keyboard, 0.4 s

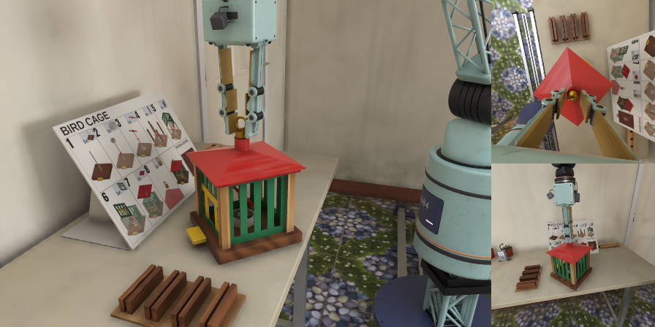R -12 216 771, 0 100 0, -81 0 59, 39. Base. Camera 475, 0 37 93, 100 1 0

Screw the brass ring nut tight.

> q34
